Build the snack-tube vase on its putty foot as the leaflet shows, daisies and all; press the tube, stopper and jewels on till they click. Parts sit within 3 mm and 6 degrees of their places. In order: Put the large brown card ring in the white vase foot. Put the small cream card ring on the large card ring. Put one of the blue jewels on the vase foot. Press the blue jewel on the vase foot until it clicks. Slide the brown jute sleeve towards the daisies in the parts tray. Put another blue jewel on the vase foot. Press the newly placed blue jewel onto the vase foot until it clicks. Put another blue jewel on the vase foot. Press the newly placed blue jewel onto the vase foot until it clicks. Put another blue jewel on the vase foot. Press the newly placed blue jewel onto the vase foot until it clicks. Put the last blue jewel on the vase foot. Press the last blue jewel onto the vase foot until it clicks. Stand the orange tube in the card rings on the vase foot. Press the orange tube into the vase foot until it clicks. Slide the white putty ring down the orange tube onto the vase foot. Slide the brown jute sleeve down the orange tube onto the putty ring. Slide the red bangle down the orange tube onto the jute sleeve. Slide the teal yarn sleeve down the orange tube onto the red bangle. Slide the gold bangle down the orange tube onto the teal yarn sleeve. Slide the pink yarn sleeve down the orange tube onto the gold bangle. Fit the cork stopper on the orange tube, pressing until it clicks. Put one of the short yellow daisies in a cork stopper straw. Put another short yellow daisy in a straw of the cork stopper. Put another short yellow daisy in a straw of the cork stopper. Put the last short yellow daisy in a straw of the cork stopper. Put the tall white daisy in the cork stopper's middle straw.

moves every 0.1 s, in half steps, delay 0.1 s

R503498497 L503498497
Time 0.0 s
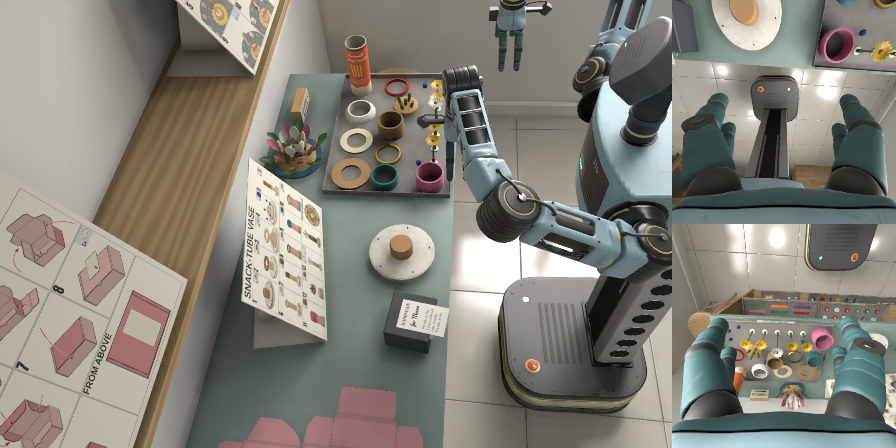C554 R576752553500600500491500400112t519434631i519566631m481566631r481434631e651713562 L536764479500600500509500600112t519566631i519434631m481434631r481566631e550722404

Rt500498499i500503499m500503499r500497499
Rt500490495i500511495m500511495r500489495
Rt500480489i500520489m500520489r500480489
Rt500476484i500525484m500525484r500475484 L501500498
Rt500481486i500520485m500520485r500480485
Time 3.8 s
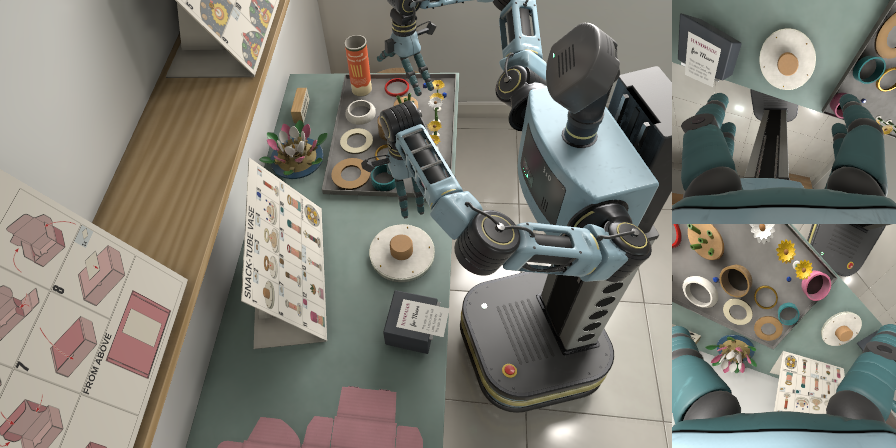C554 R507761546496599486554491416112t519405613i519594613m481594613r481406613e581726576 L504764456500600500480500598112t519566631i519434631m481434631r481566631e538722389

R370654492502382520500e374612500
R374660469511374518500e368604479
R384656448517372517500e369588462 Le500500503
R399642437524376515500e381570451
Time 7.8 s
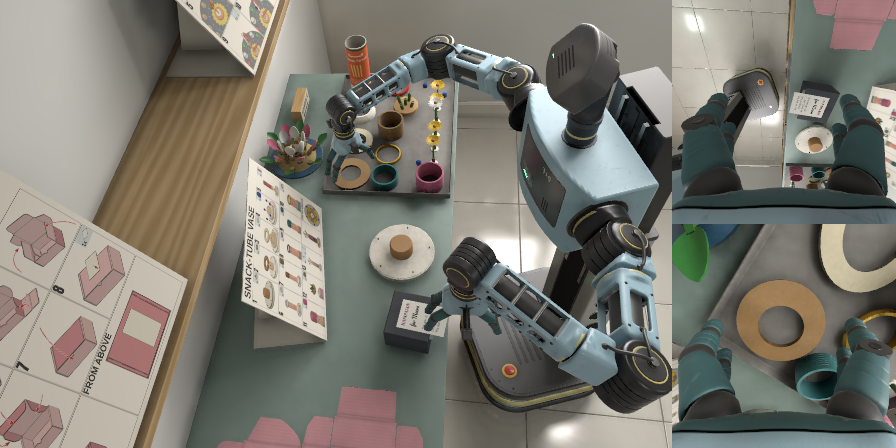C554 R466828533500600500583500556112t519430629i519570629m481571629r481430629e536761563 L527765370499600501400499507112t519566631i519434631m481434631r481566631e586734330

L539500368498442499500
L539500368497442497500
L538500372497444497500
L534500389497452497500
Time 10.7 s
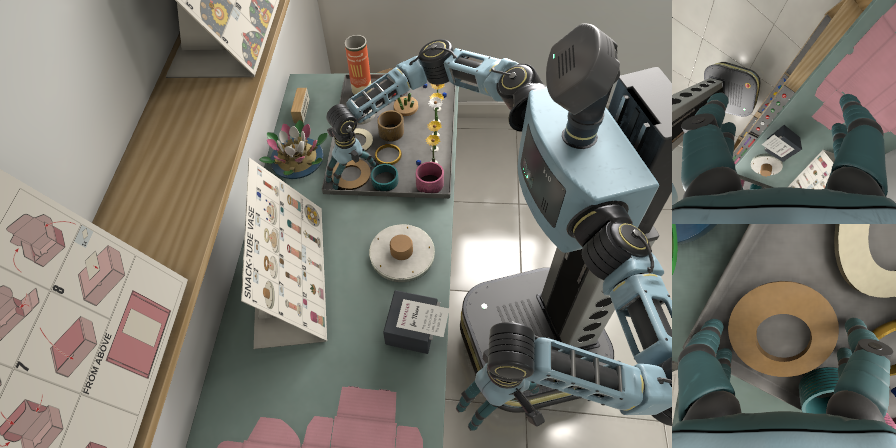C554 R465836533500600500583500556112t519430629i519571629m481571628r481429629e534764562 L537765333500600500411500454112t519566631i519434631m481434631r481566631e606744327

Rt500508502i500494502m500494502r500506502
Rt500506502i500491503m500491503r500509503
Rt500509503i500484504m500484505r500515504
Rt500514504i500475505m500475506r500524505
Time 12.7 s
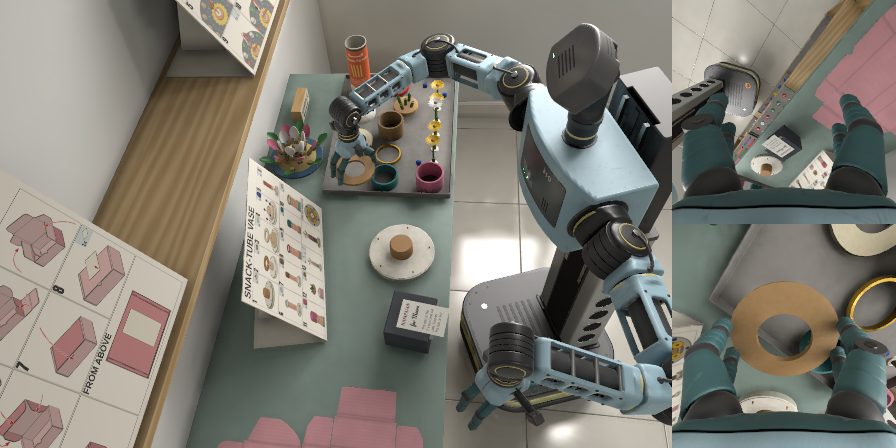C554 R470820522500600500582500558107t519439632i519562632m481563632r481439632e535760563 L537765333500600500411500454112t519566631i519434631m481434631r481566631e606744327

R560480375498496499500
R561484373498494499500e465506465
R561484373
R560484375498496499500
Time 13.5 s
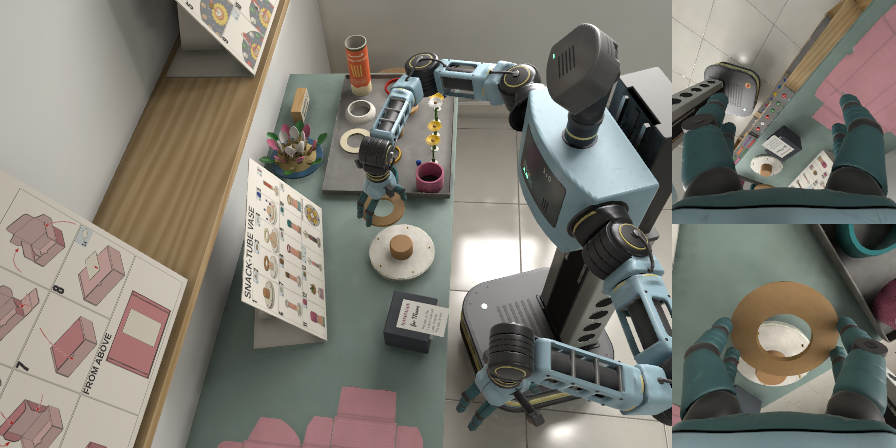C554 R489814480500600501579500562107t519439632i519562632m481563632r481439632e524763550 L537766333500600500411500454112t519566631i519434631m481434631r481566631e606744327

R557508383498496499500
R545522407
R532530438
R519526469499498502500
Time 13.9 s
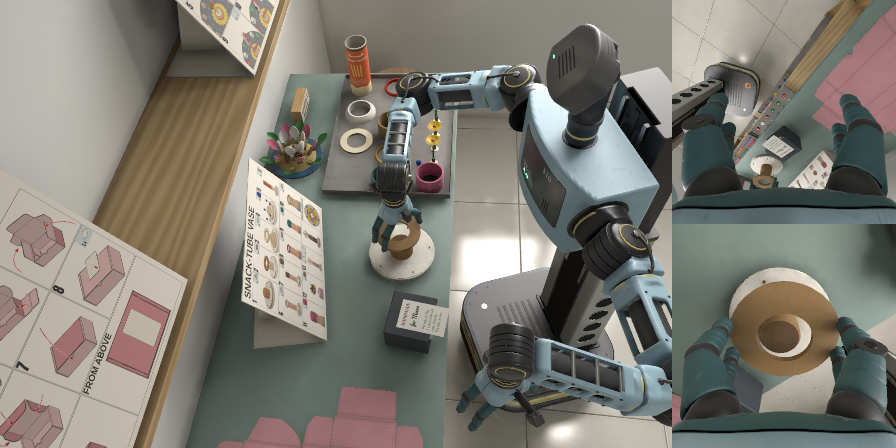C554 R499817460501600501577499563107t519439632i519562632m481563632r481439632e516768534 L537766333500600500411500454112t519566631i519434631m481434631r481566631e606744327

R509514487
hold
hold
hold
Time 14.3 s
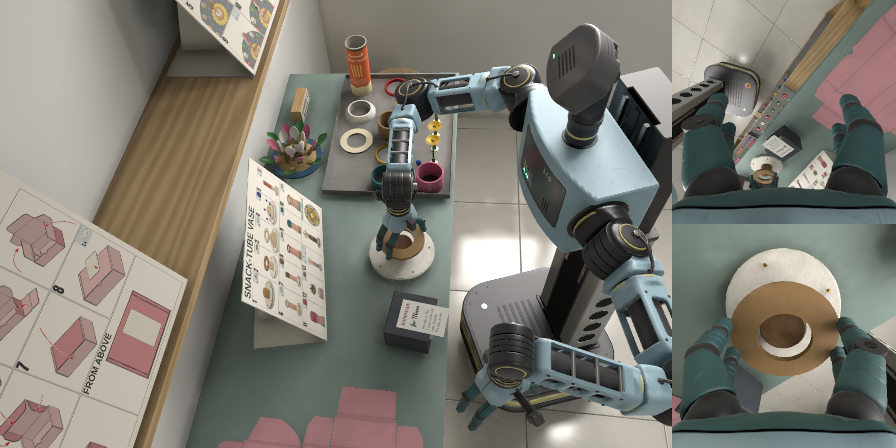C554 R500819458500600500577500564107t519439632i519562632m481563632r481439632e516768533 L537766333500600500411500454112t519566631i519434631m481434631r481566631e606744327

hold
R502500504
R500504503498500499500
R497510503
R496514505
R497516503
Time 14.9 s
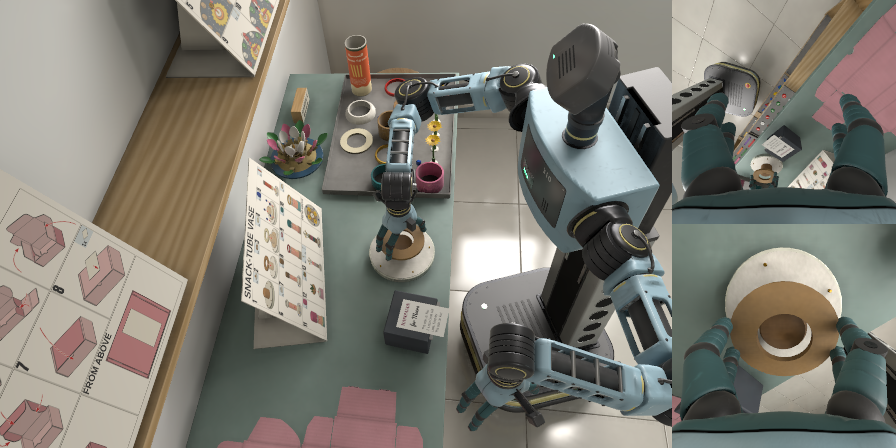C554 R499820458500600500577500564107t519439632i519562632m481563632r481439632e516769533 L537766333500600500411500454112t519566631i519434631m481434631r481566631e606744327

R499520502
R502526501
R502534501
R502540504
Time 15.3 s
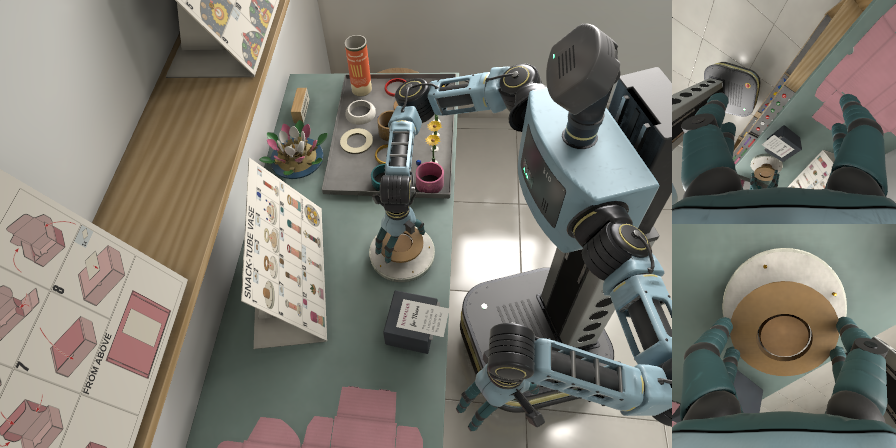C554 R499823458501600500577500564107t519439632i519562632m481563632r481439632e517770533 L537766333500600500411500454112t519566631i519434631m481434631r481566631e606744327

R500540503
R502536501t499514503m501478504r501521504
R502524501
R502514501
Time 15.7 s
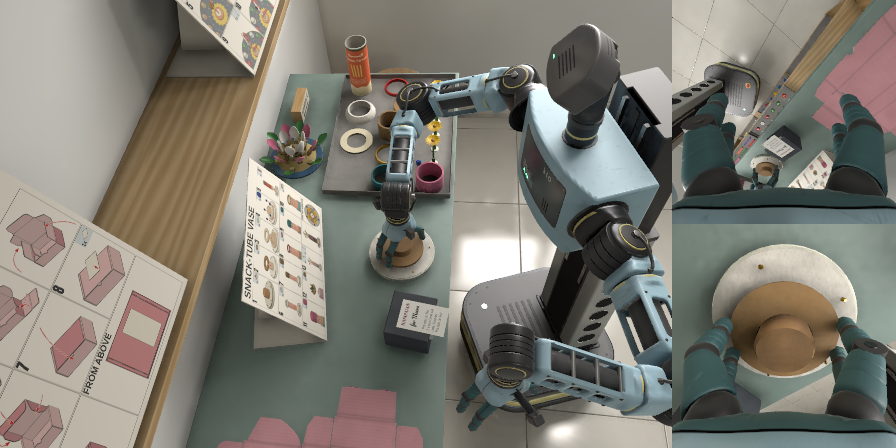C554 R499830458501600500577500564107t519439632i519562632m481563632r481439632e518773533 L537766333500600500411500454112t519566631i519434631m481434631r481566631e606744327

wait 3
Rt500507502i500489503m500489503r500511503
Rt500501500i500500501m500501500r500501500
Rt500498500i500502500m500502500r500498500
Rt500496499i500504499m500504499r500496499
Rt500493498i500505498m500505498r500493498
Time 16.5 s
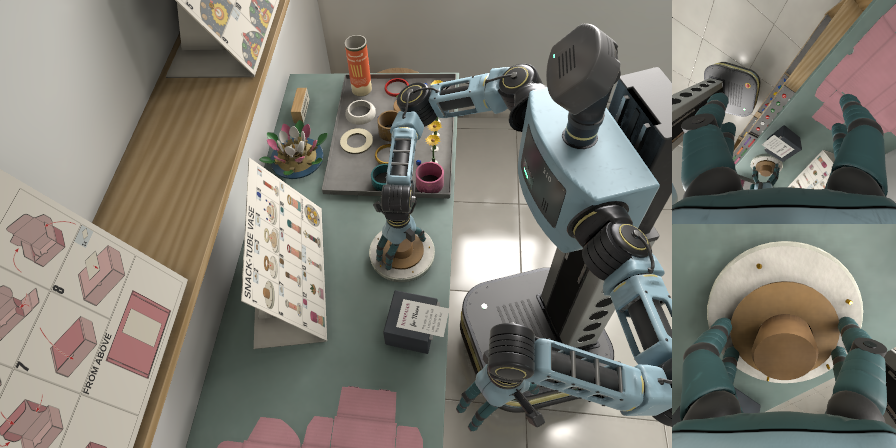C554 R499832458500600500577500564112t519436632i519565631m481566631r481436632e518773533 L537766333500600500411500454112t519566631i519434631m481434631r481566631e606744327

Rt500493497i500506497m500505497r500493497
Rm500503498r500495498
Rt500498499i500502499
hold
hold
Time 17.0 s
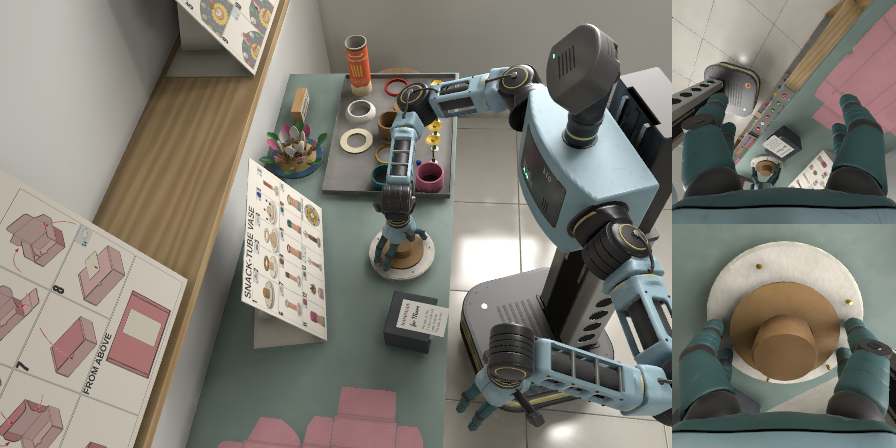C554 R499832458500600500577500564112t519430629i519570629m481570629r481430629e518773533 L537766333500600500411500454112t519566631i519434631m481434631r481566631e606744327

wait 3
R497484521500510500500
R491468545500520500500t500505502i500494502m500496502r500507502
R482460579500538500500
R474464607500552500500t500505502i500495502m500496502
R468470627500562500500t500504501i500496501m500496501r500504501
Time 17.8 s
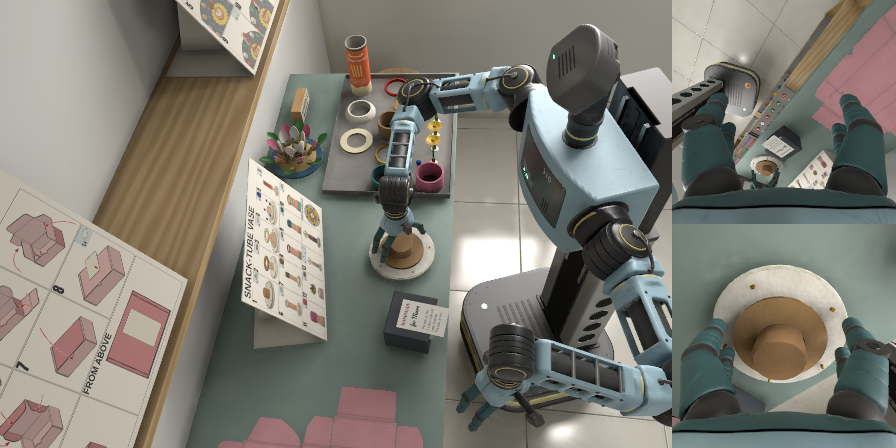C554 R497828464500600500583500556112t519433630i519567630m481568630r481434630e519771538 L537766333500600500411500454112t519566631i519434631m481434631r481566631e606744327

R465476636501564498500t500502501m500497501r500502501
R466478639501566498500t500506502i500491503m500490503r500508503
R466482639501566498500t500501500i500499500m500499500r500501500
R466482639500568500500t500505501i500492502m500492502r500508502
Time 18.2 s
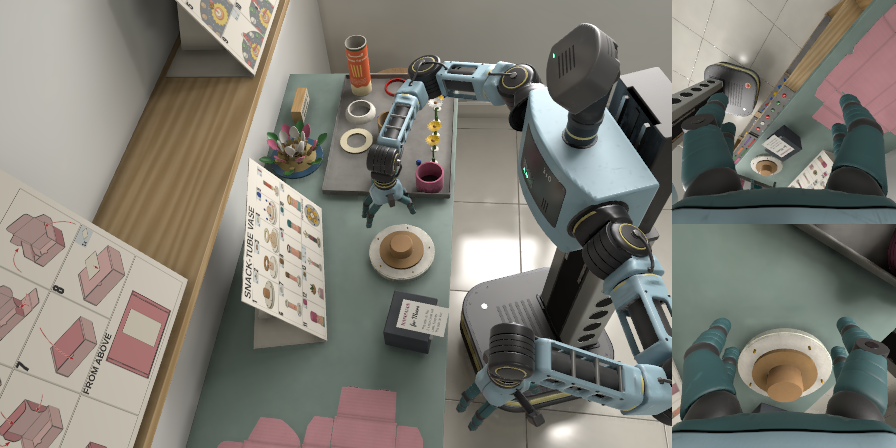C554 R491823486500600499597500522109t519437632i519562632m481563631r481438632e527767554 L537766333500600500411500454112t519566631i519434631m481434631r481566631e606744327

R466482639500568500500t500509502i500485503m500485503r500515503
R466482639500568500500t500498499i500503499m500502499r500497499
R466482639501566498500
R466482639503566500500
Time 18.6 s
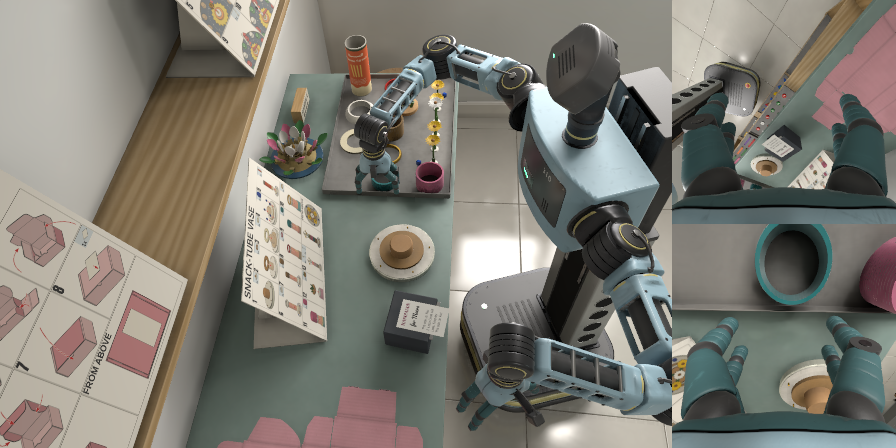C554 R485820509500600499599499483092t519444633i519552634m481553634r481448634e538761565 L537765333500600500411500454112t519566631i519434631m481434631r481566631e606744327

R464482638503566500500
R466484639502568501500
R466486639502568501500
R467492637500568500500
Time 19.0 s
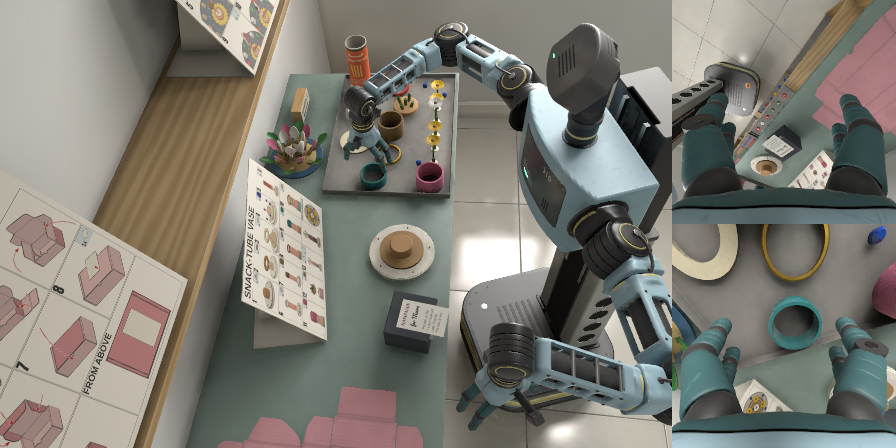C554 R479818532501600499585499447109t519437631i519562631m481562631r481438632e545757571 L537765333500600500411500454112t519566631i519434631m481434631r481566631e606744327

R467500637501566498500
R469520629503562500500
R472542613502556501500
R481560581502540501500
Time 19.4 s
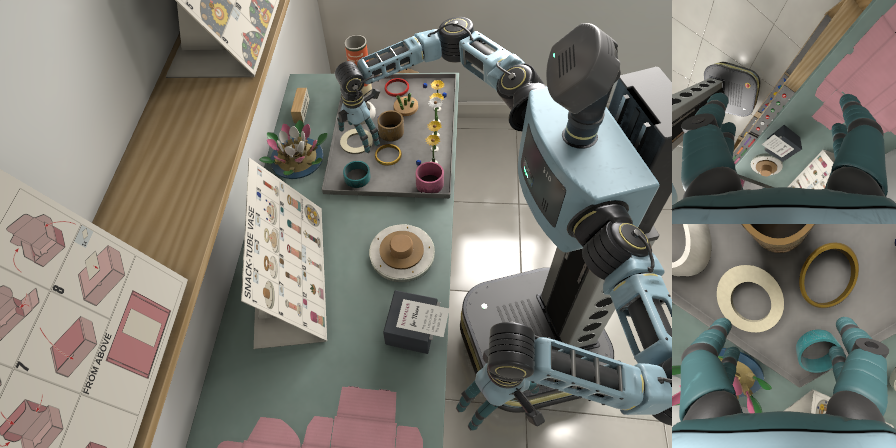C554 R473818555501600499558498419109t519437631i519562631m481562631r481438632e547755572 L537765333500600500411500454112t519566631i519434631m481434631r481566631e606744327

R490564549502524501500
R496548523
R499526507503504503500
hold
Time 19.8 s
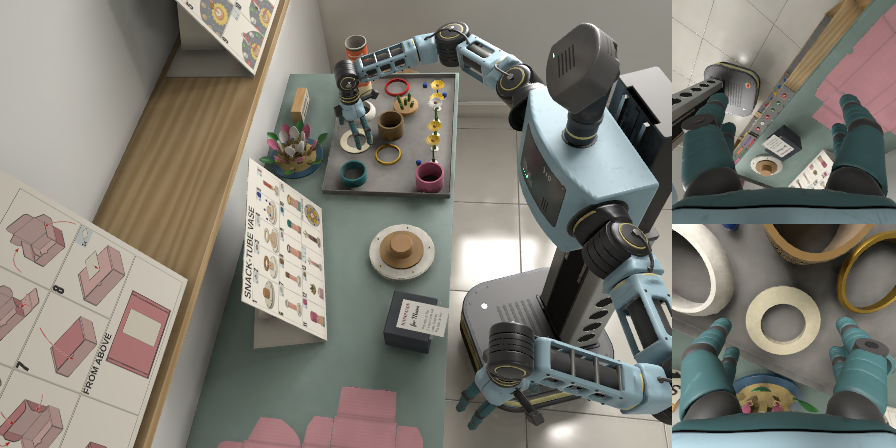C554 R470827566501600498542498409109t519437631i519562631m481562631r481438632e545758570 L537765333500600500411500454112t519566631i519434631m481434631r481566631e606744327

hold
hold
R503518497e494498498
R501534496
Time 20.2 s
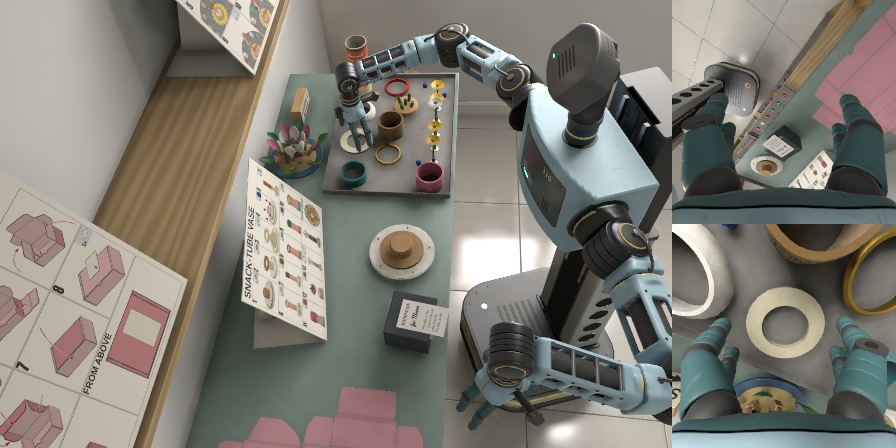C554 R470829566500600500541500409109t519437631i519562631m481562631r481438632e545758570 L537765333500600500411500454112t519566631i519434631m481434631r481566631e606744327

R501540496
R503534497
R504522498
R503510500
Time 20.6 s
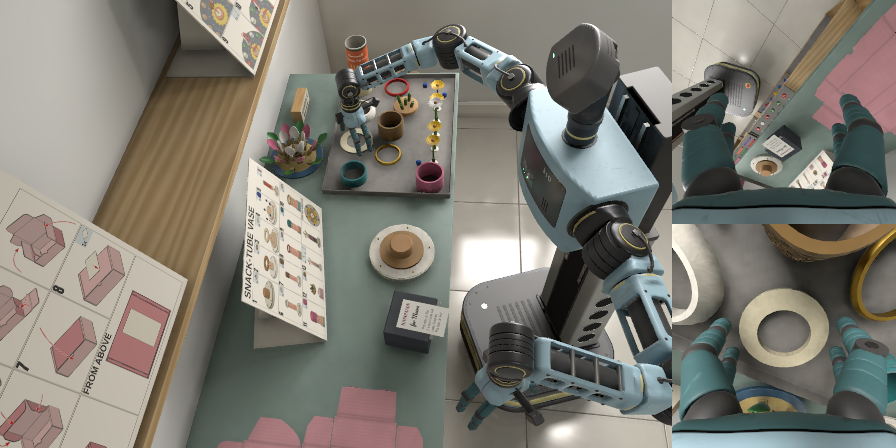C554 R470835565500600500542500409109t519437631i519562631m481562631r481438632e544760570 L537765333500600500411500454112t519566631i519434631m481434631r481566631e606744327

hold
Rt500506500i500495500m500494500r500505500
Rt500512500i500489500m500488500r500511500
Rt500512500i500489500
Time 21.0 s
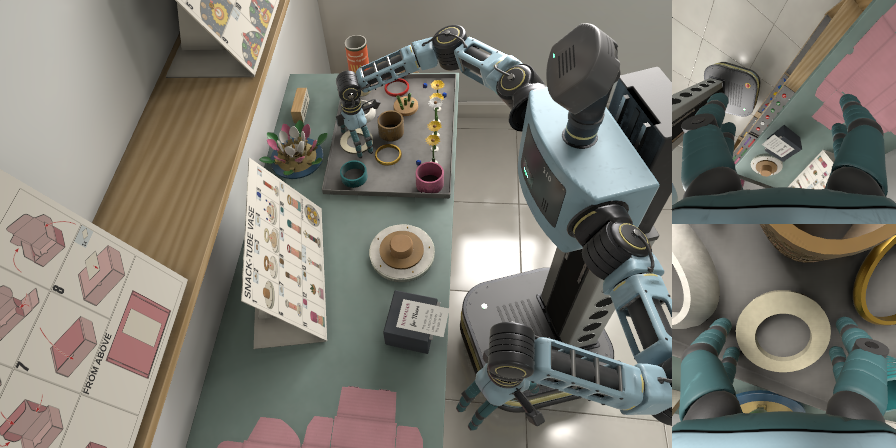C554 R470836565500600500541500409108t519438631i519562631m481562631r481438631e544760570 L537765333500600500411500454112t519566631i519434631m481434631r481566631e606744327

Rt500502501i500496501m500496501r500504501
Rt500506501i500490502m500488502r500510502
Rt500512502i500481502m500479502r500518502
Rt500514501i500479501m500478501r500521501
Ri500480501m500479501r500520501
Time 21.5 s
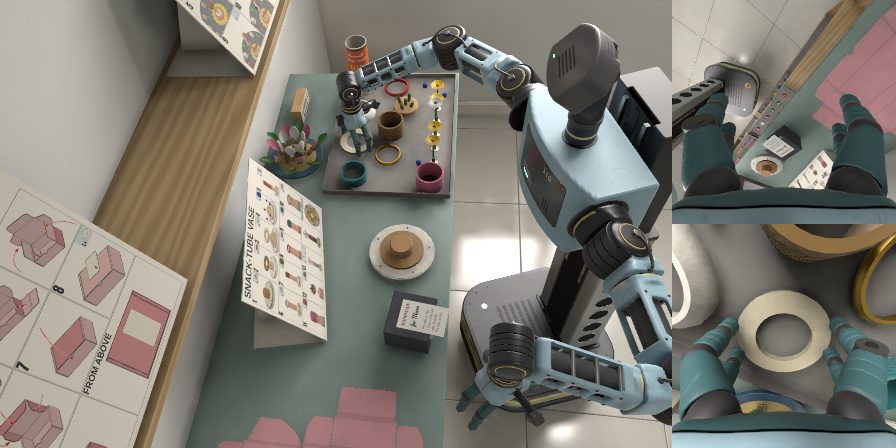C554 R470836565500600500541500409090t519447632i519553632m481553632r481446632e544760570 L537765333500600500411500454112t519566631i519434631m481434631r481566631e606744327

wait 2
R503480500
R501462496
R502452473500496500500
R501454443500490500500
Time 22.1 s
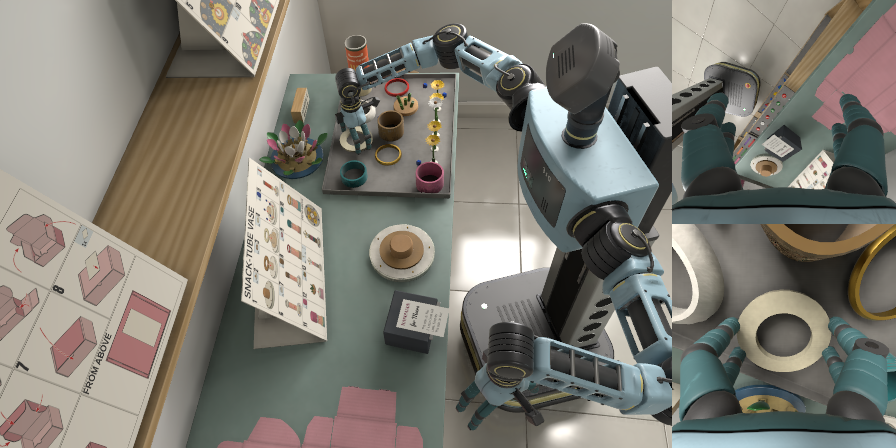C554 R470832565500600500542500409090t519447632i519553632m481553632r481447632e545759570 L537765333500600500411500454112t519566631i519434631m481434631r481566631e606744327

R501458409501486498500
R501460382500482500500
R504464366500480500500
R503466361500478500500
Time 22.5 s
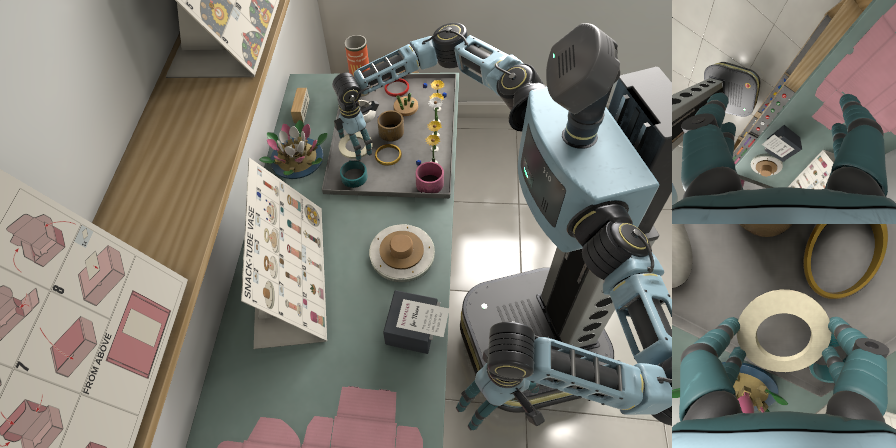C554 R470825550500600500549500413090t519447632i519553632m481553632r481447632e544758570 L537765333500600500411500454112t519566631i519434631m481434631r481566631e606744327

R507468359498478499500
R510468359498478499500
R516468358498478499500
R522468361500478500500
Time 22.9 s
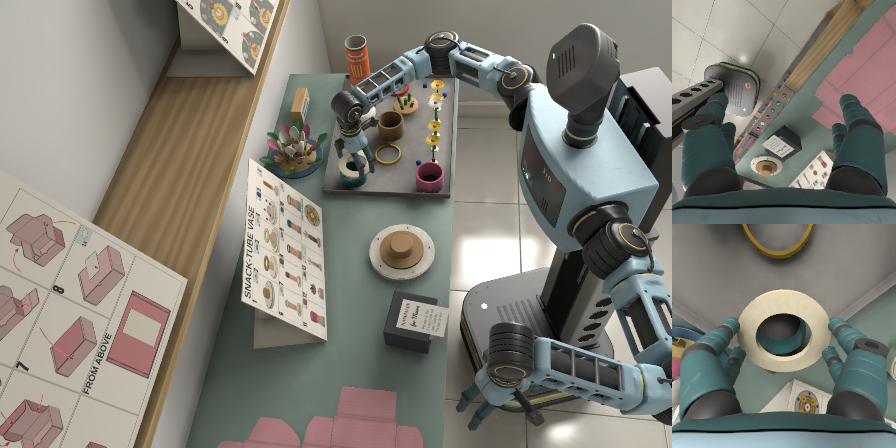C554 R471820526500600501560500420090t519447632i519553632m481553632r481447632e538760565 L537765333500600500411500454112t519566631i519434631m481434631r481566631e606744327

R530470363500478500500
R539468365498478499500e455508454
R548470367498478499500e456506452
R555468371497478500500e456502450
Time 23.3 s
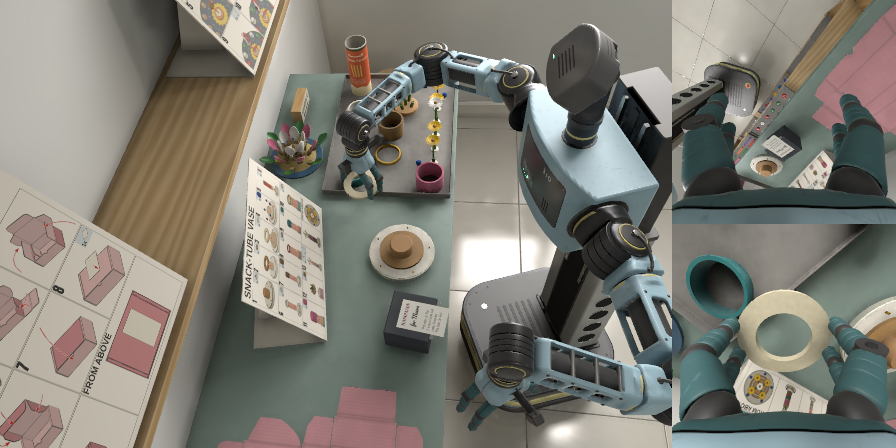C554 R476815502500600501569501428090t519447632i519553632m481553632r481447632e530762558 L537765333500600500411500454112t519566631i519434631m481434631r481566631e606744327

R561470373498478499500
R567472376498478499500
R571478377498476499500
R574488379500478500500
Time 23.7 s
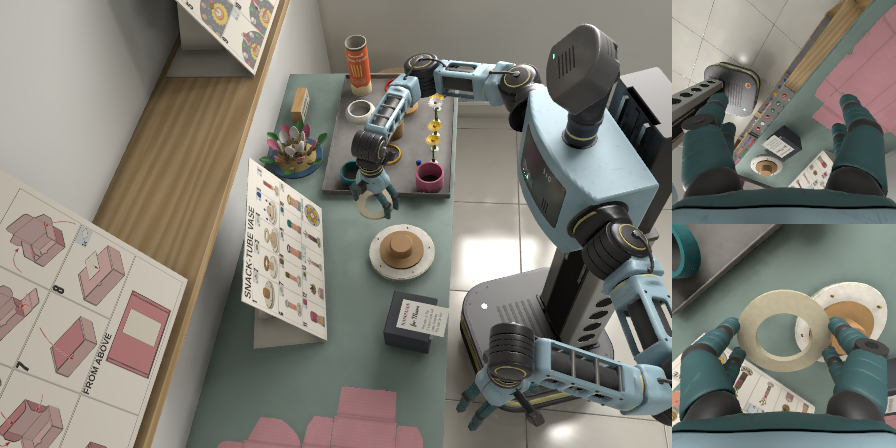C554 R486810481500600501578500437090t519447632i519553632m481553632r481447632e523763549 L537766333500600500411500454112t519566631i519434631m481434631r481566631e606744327

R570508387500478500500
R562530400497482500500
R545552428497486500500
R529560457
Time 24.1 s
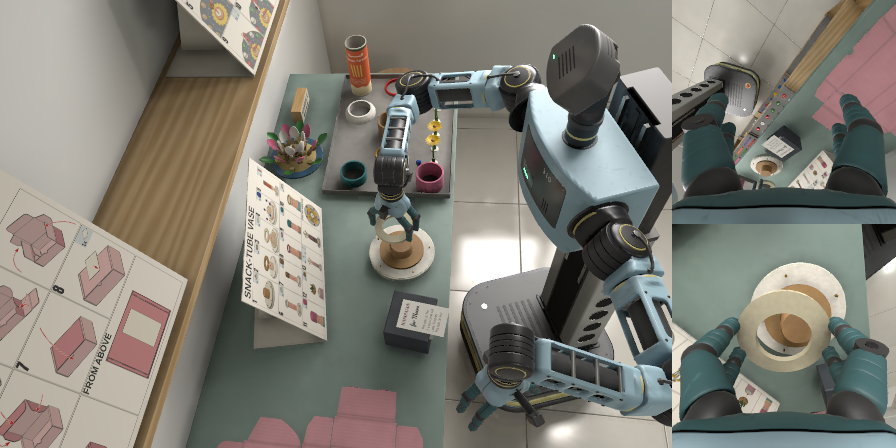C554 R497812462500600501585501447090t519447632i519553632m481553632r481447632e517765536 L537766333500600500411500454112t519566631i519434631m481434631r481566631e606744327

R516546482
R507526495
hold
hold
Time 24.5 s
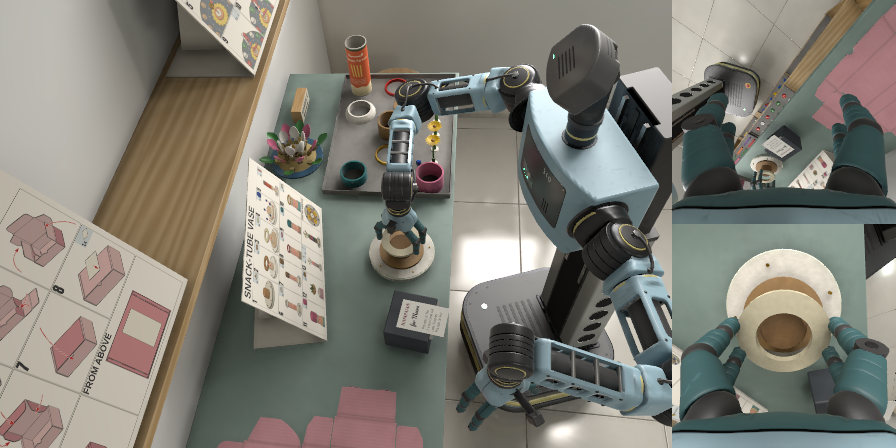C554 R499819458500600500586500449090t519447632i519553632m481553632r481447632e516769532 L537766333500600500411500454112t519566631i519434631m481434631r481566631e606744327

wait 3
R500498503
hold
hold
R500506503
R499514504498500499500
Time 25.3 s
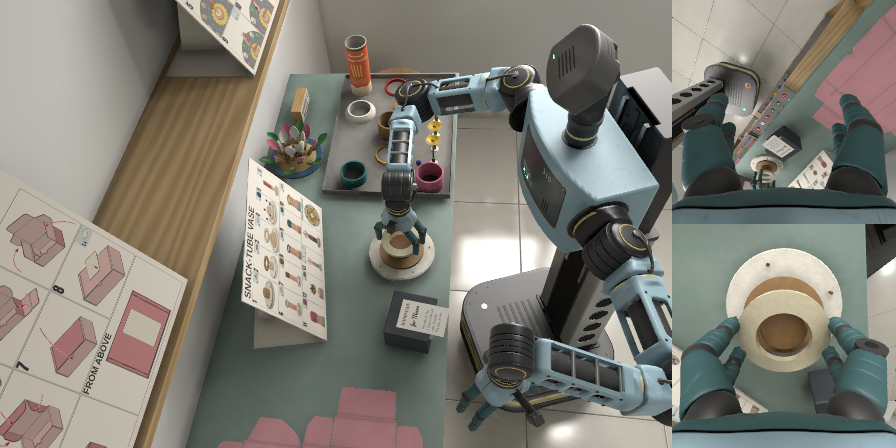C554 R499819458500600500586500449090t519447632i519553632m481553632r481447632e516770533 L537766333500600500411500454112t519566631i519434631m481434631r481566631e606744327

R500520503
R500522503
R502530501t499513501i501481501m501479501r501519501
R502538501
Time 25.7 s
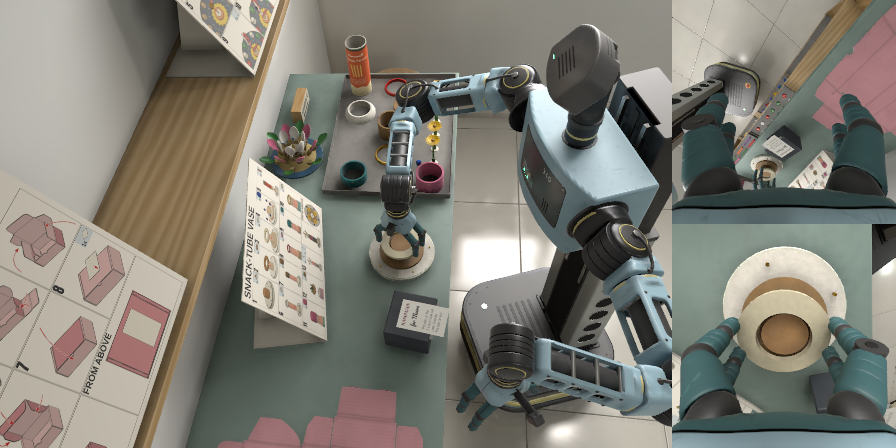C554 R499823458501600500586499449090t519447632i519553632m481553632r481447632e517771533 L537766333500600500411500454112t519566631i519434631m481434631r481566631e606744327

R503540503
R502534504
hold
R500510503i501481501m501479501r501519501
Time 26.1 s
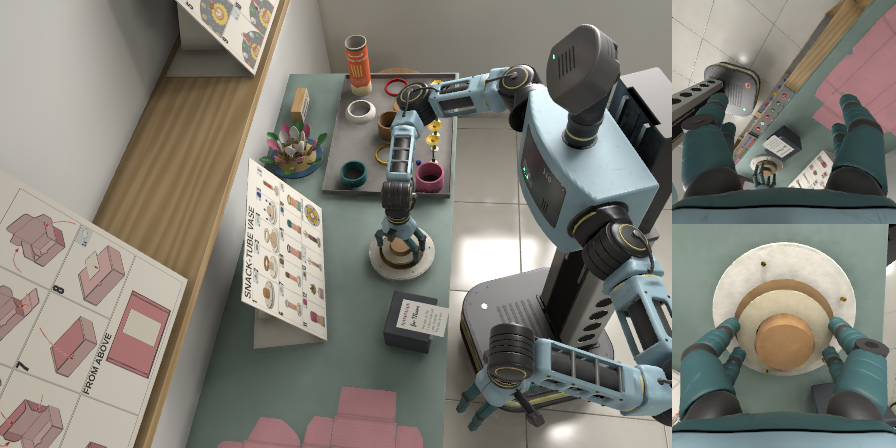C554 R499829458501600500586499449090t519447632i519553632m481553632r481447632e518773533 L537766333500600500411500454112t519566631i519434631m481434631r481566631e606744327

Ri501481501m501479501r501519501
Ri501481501m501479501r501519501
Ri501481501m501479501r501519501
Ri501481501m501479501r501519501
Rt500506501i501490501m501489501r501509501
Rt500499500i500499500m500499500r500499500
Rt500498500i500502500m500502500r500498500
Rt500496500i500504500m500504500r500496500
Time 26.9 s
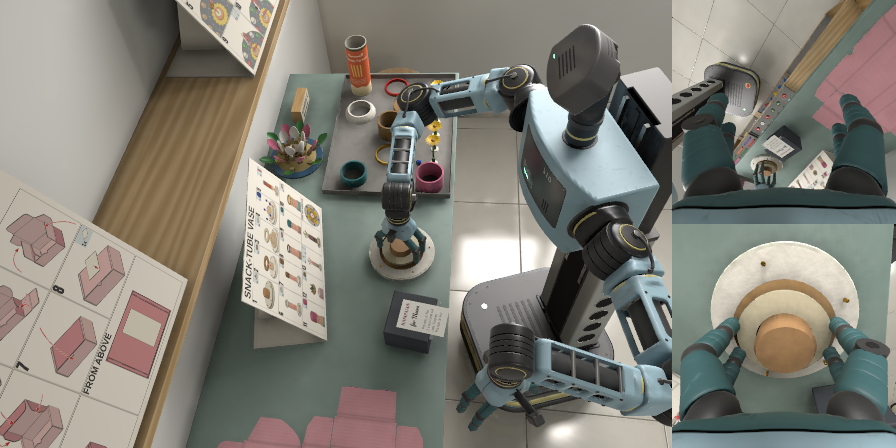C554 R499830458500600500586499449092t519446631i519555632m481555631r481446632e518773533 L537766333500600500411500454112t519566631i519434631m481434631r481566631e606744327

Rt500493500i500507500m500506500r500493500
Rt500492500i500508500m500507500r500492500
Rt500493499i500507499m500504500r500493499
Rt500498500i500502500r500498500
